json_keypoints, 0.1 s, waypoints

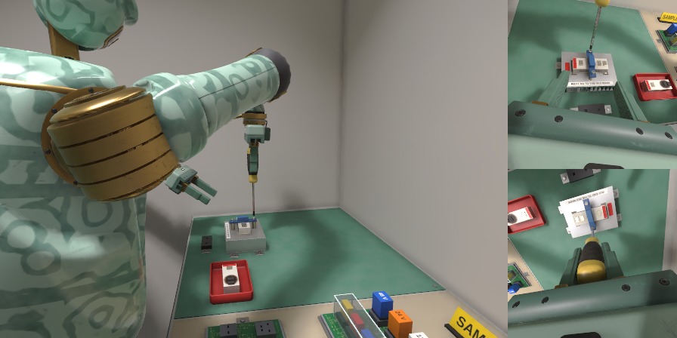R 537 72 227, -5 3 -100, 58 81 -1, 29. L 441 164 142, 55 -62 -56, -75 -67 0, 70. Base. Camera -21 -577 388, 64 74 -19, 75 -66 -3
{"right": {"points": [543.0, 68.9, 346.5, 522.7, 52.4, 226.8, 551.2, 92.5, 226.5]}, "left": {"points": [375.4, 237.7, 209.3, 407.9, 133.5, 142.1, 475.0, 193.5, 141.8]}, "base": [0.0, 0.0, 0.000]}

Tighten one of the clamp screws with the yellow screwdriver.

{"right": {"points": [543.5, 70.3, 340.5, 532.6, 63.3, 220.7, 541.4, 81.6, 220.6]}, "left": {"points": [375.0, 237.5, 209.8, 407.6, 133.6, 142.1, 474.5, 193.8, 141.8]}, "base": [0.2, 0.3, 0.000]}
